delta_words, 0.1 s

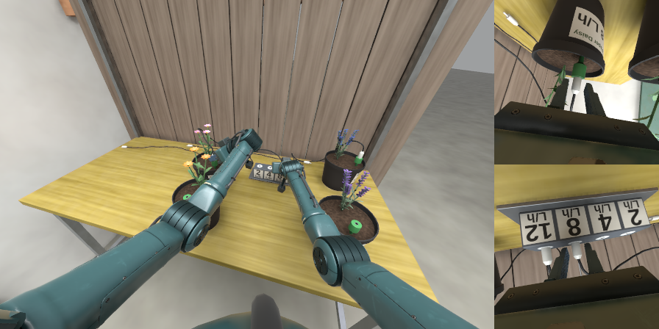R 165 462 635, 5 55 83, -100 0 7, 30. L -130 358 567, -67 57 47, -57 1 -83, 30. Base. Camera 546, 0 57 82, 100 0 0

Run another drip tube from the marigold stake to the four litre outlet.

R left 1 up 11 near 15 tipnear 1 ccw 1 tipright 1 open 1 L right 12 up 11 near 8 tipnear 1 cw 1 tipleft 1 B500500500
